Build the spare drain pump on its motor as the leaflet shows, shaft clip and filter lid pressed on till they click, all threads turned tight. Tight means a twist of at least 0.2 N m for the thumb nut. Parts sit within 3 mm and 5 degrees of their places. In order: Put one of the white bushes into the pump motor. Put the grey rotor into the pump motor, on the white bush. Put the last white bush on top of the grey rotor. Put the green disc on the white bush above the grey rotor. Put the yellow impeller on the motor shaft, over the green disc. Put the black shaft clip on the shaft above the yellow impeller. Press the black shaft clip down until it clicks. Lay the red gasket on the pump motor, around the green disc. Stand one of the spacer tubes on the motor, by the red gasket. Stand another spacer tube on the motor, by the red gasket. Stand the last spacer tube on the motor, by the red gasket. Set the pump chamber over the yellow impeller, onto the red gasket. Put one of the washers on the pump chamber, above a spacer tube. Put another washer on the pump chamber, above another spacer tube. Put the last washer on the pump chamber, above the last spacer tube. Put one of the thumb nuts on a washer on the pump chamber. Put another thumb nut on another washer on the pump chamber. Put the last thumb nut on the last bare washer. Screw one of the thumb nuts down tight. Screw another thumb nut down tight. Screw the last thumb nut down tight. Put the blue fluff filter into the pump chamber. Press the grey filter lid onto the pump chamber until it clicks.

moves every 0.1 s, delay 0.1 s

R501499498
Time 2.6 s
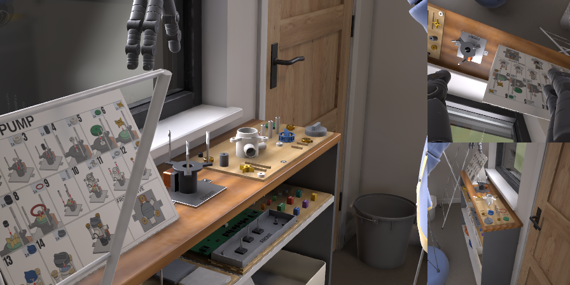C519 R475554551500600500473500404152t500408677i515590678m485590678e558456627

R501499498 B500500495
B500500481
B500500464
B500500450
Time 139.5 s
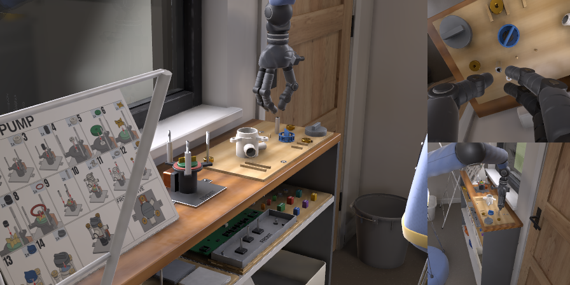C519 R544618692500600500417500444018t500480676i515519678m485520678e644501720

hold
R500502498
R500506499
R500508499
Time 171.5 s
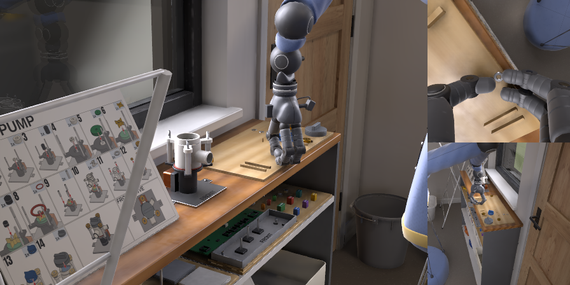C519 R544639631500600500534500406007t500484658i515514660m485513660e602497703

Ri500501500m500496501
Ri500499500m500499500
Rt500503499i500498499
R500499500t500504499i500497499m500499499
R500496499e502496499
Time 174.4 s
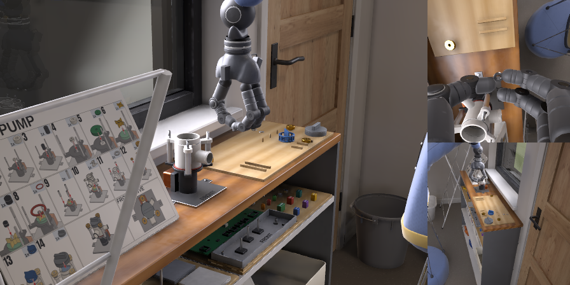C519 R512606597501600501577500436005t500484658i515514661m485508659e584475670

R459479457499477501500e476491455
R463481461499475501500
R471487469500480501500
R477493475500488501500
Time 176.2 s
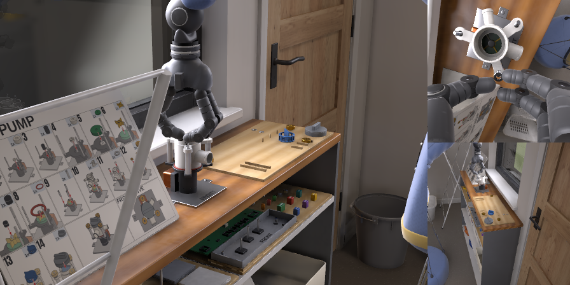C519 R486605570500600500596500473005t500484658i515514661m485508659e563475638

R501506499
R500506499
R500506499
R500504499t500502499i500497499m500499500
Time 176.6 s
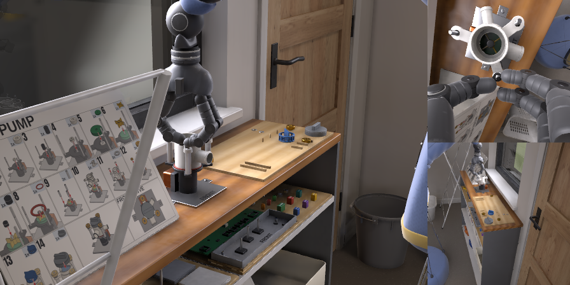C519 R486608570500600500596500473002t500485658i515512660m485508659e562476638

hold
hold
hold
Ri500497499
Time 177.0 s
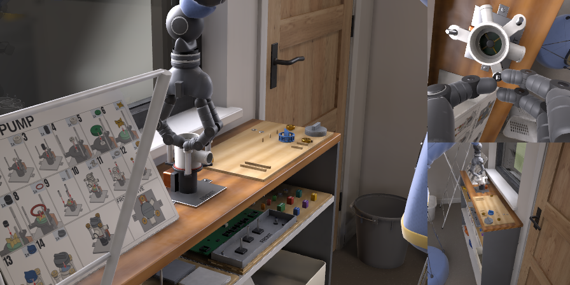C519 R486609570500600500596500473002t500486658i515513660m485508659e561477638

Rt500499500i500501499m500504501
Rt500496501i500504500m500509502
Rt500495501i500505500m500510501
hold
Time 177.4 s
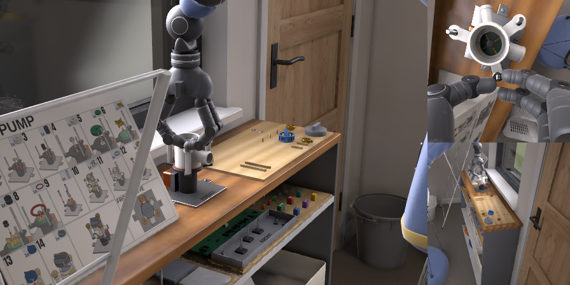C519 R486609570500600500596500473005t500485658i515514660m485511660e561477638

hold
Ri500501500
hold
R501498499
R501494499
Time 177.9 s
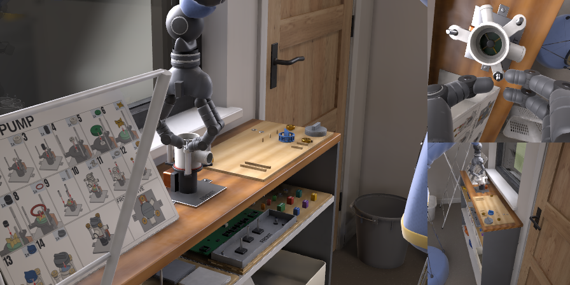C519 R486609570500600500596500473015t500481659i515518660m485518660e561477638

R501489499
R500485499
R500488499
R500494498
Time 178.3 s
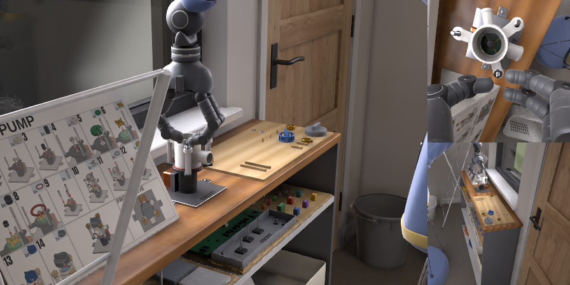C519 R486605570500600500596500473015t500481659i515518660m485518660e563475638

hold
hold
R501499499
R502494500t500499500i500501500
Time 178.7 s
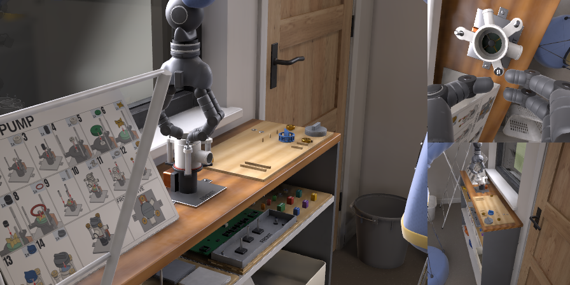C519 R486604570500600500596500473015t500481659i515518660m485518660e563474638

R502484503
R506481513
R512485529e519490520
R516495539500508500500e519496530
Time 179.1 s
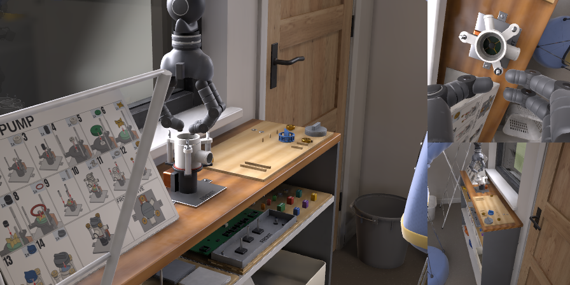C519 R487599572500600500596500473016t500480659i515518660m485518660e567472640

R515503539500523500500e514507536
R516511542500531500500e512515541
R520516549500530499500e516517546
R523517556500527499500e522516548
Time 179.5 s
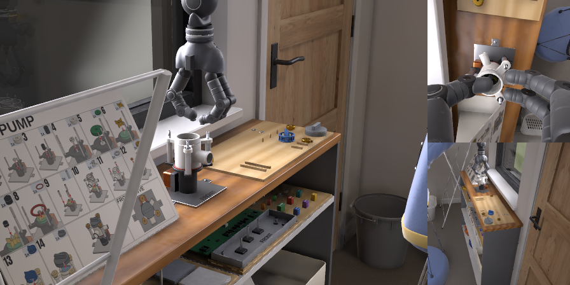C519 R494600590499600500585501447016t500480659i515518660m485518660e574473655

R524518558500525500500e524517547
R524517558501525500500e526517546
R524517558501526500500e527518543
R523518558501526499500e529518541
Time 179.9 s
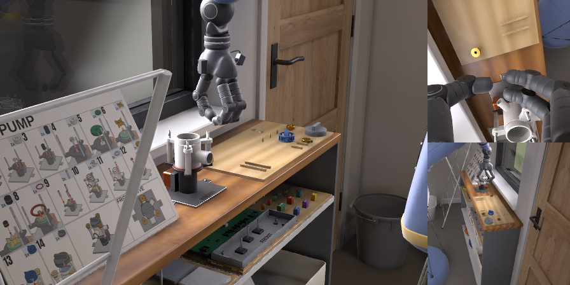C519 R503608615499600499558500419016t500480659i515519660m485518660e585480677

R523518558501525499500e530519539
R523517557501525500500e532519537
R524518558501526500500e534520536
R524517559501526500500e534520534
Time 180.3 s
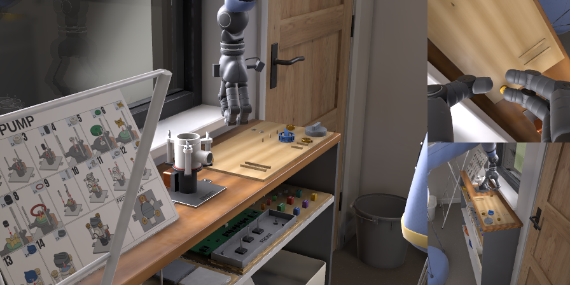C519 R513616641500600500523500403016t500480659i515519660m485518660e599487694

R524517559501526500500e534520531
R523517557501525500500e534520528
R523518558501525499500e534522527
R522517556501524499500e532521524
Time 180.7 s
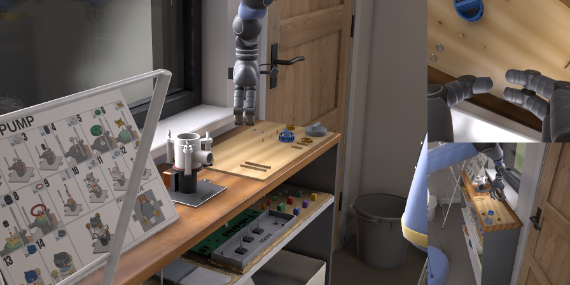C519 R522625667499600500484499401016t500480659i515519660m485518660e615496708

R521515552501523500500
R517512542501519500500e527529522
R512508529501513500500e520528518
R507504515501507500500
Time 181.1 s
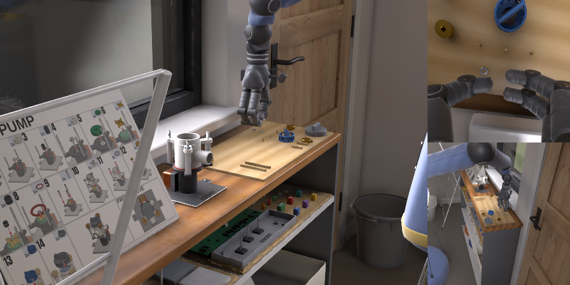C519 R531632690500600499453499412016t500480659i515519660m485518660e628506719

R502501505501503500500
hold
R500498498
hold
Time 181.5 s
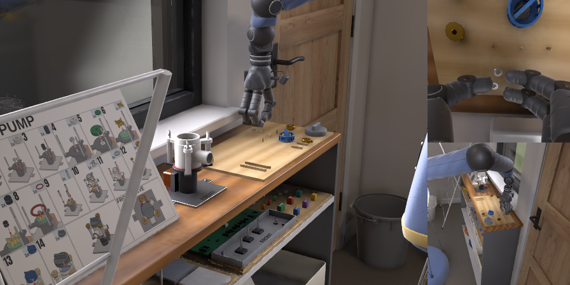C519 R532633695500600500447500415016t500480659i515519660m485518660e631510721

R500500499
R500504500
R500507500
R500508499
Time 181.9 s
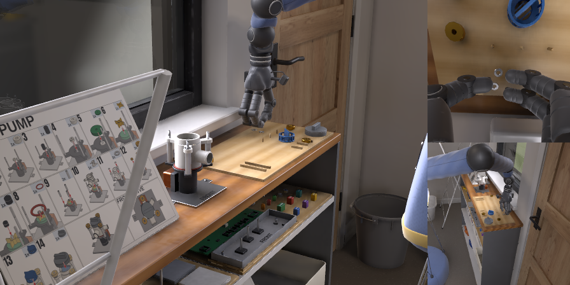C519 R533634695500600500447500415016t500480659i515519660m485518660e631510721

R500508499
R501508499
R501506499
R500503498
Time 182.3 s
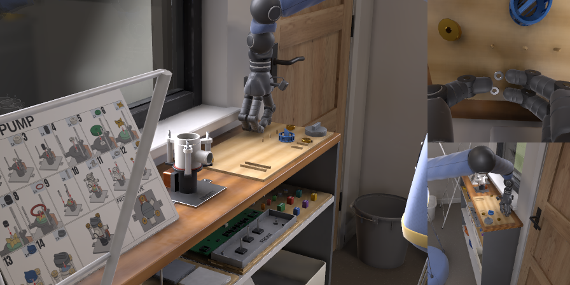C519 R533638695500600500447500415016t500480659i515519660m485518660e630512722

R500501498
hold
Rm500501501
hold
Rt500501501
Rt500505501i500496501m500496501
R500500499t500505500
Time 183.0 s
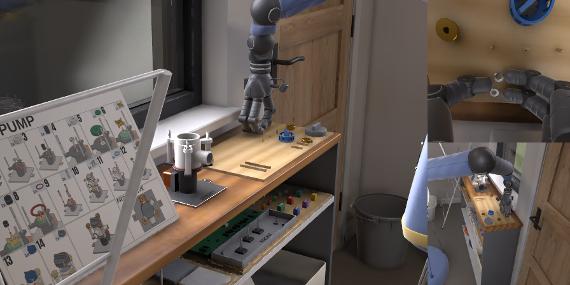C519 R533639695500600500447500415016t500480658i515518660m485518660e630513722

Rt500505500i500495500m500495500
R501500499t500504500i500495500m500495500
Rt500504500i500495500m500495500
Rt500499500i500499500m500495500
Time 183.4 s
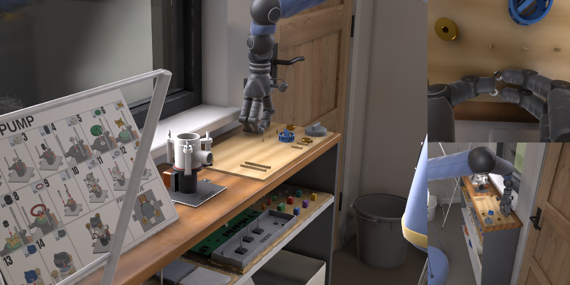C519 R532639695500600500447500415006t500485659i515515661m485513660e630513722

Rm500495499
Rt500501498i500497498m500500499
Rt500504498i500496498m500500499
hold
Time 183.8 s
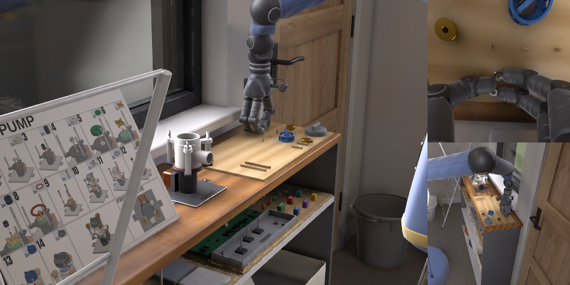C519 R532639695500600500447500415005t500485658i515515660m485509659e630513722

R501499499i500496499
R501497499
R501495499
R500493499i500495498
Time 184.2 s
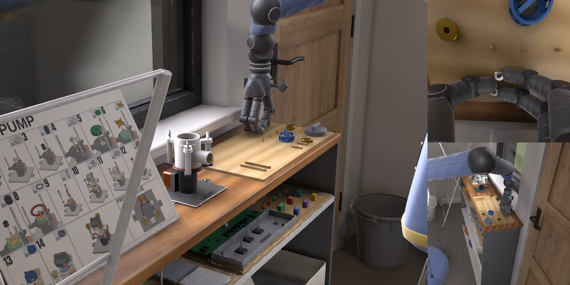C519 R533639695500600500447500415004t500486658i515515661m485509659e630513722

R500490499t500502499
R500488499t500501500i500496498
R500488498e501494498
R500490498
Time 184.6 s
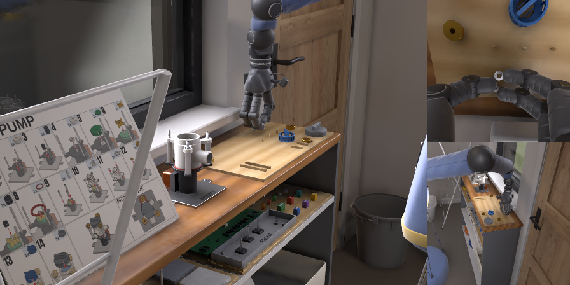C519 R533635695500600500447500415004t500485659i515515661m485509659e631511722

R500492498t500502499
hold
hold
hold
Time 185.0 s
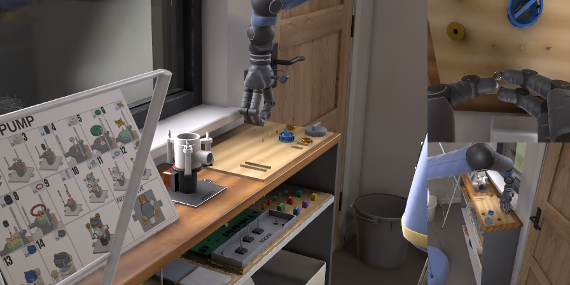C519 R533633695500600500447500415004t500485659i515515661m485509659e631509721

R496496492500501500500
R491493483500502500500
R483489470501502500500
R477486460501503500500e470491487
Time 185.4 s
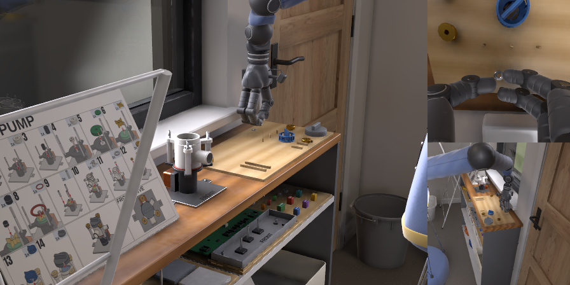C519 R530631690500600500445500416004t500485659i515515661m485509659e629509720

R473483453500504500500e465489483
R472481449500505500500e463490481
R471481448500505500500e462492480
R470482448499504500500i500496498e461492478
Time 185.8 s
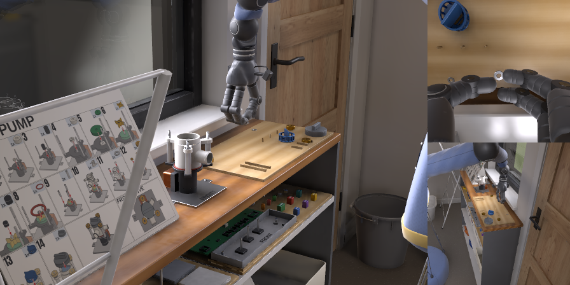C519 R518624670500600501440501420004t500485659i515515661m485509659e614504712

R470482448499504500500t500503498e461492476
R470482448500504500500e462493475
R470481448500505500500e463494473
R470481447499505500500i500495498e463494471
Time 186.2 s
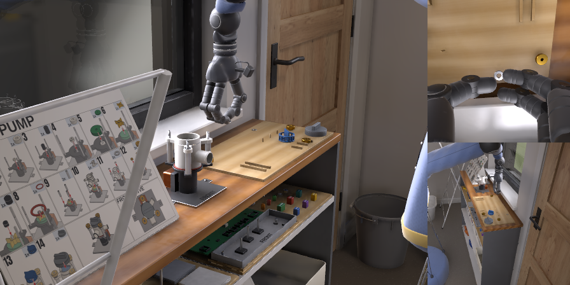C519 R506617648500600501435501424004t500485659i515515661m485509659e597499701

R470481448500504501500e465494470
R470482448500504501500i500496498e467484462
R470482448500505500500t500502499e469478455
R471481448500505500500e470485458
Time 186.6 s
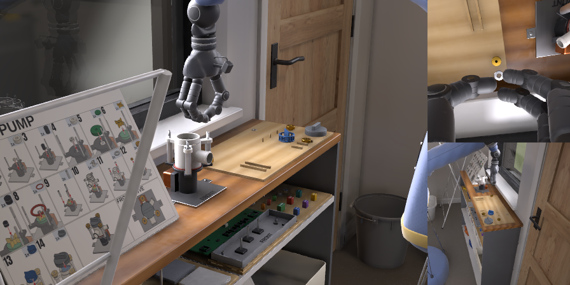C519 R493609626500600501430501429004t500485659i515515661m485509659e582494685

R472482450500505501500e471494463
R475485456499505501500e474498468
R479488464499504500500
R483491470500503500500
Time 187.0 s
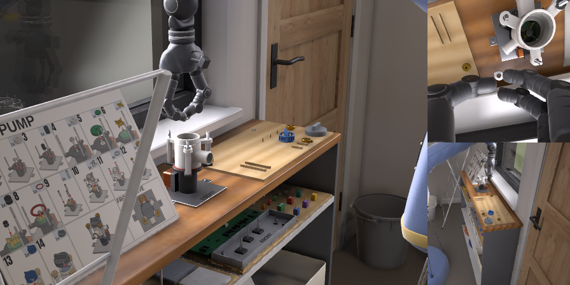C519 R481602605500600500425500434004t500485659i515515661m485509659e570488667

R485496473500502501500
R486500474
R490506480
R494510487
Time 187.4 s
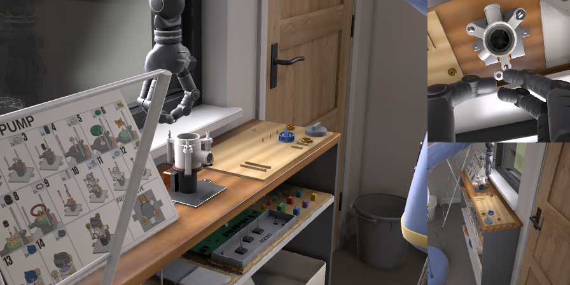C519 R475601594500600500423500436004t500485659i515515661m485509659e562489657

R497507494
Re498501498
hold
hold
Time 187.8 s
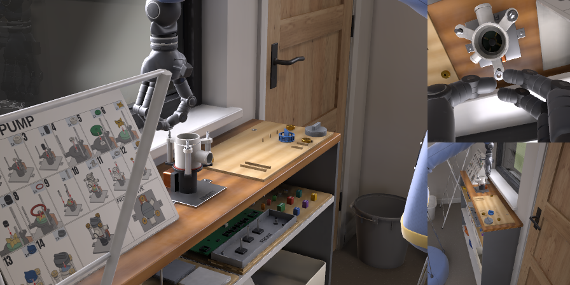C519 R474604593500600500423500436004t500485659i515515661m485509659e560491655

hold
R500500498
R500501498
R501502498
R501503499
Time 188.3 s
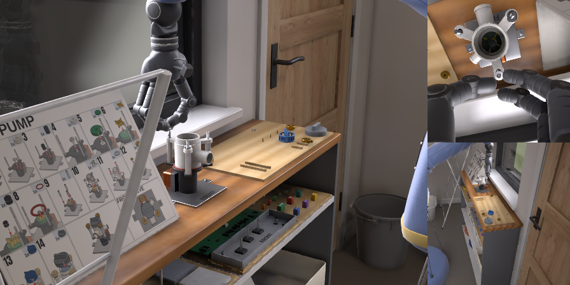C519 R474604592500600500423500436004t500485659i515515661m485509659e560491655

R500505499
R500506499
R500507498
R501506499
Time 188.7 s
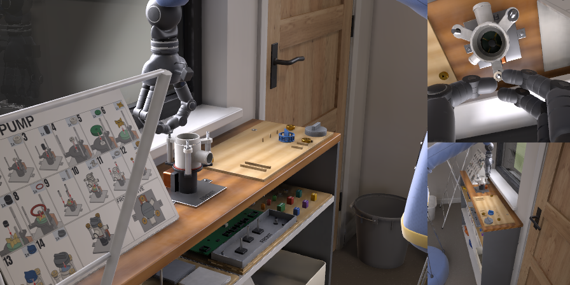C519 R474607592500600500423500436002t500486658i515513660m485509659e559492656

R501504499i500499500
hold
R501500499t500501500
hold
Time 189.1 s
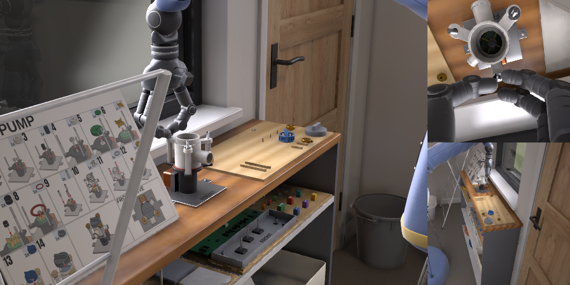C519 R474609592500600500423500436001t500487658i515512660m485509659e558494656

hold
hold
Rt500497500i500501500m500504501
Rt500494500i500504500m500508501
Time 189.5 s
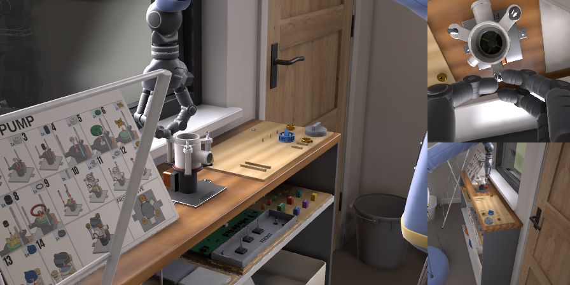C519 R474609592500600500423500436001t500487658i515513660m485509659e558494656

Rt500493501i500505500m500508501
Ri500505500
Rt500498500
Ri500501500
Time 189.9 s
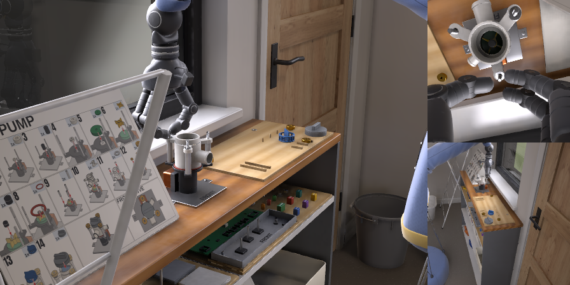C519 R474609593500600500423500436014t500481659i515518660m485517660e558494656

hold
R500497498
R500494498
R500489499
R500486499
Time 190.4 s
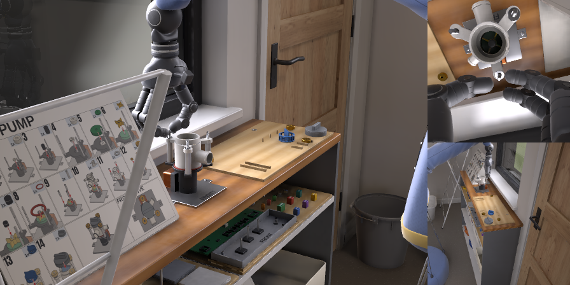C519 R474607592500600500423500436015t500480658i515518660m485518660e559493656

R500487498
hold
hold
hold
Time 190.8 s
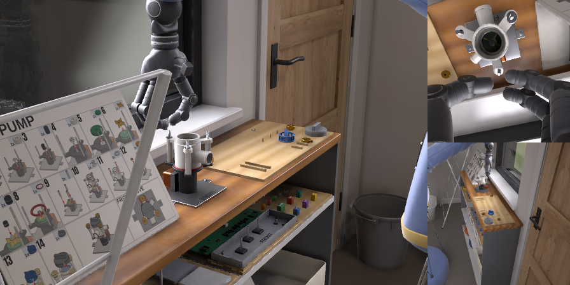C519 R474604592500600500423500436015t500480658i515518660m485518660e560491655

hold
R501499499
hold
R500500498
R500500498
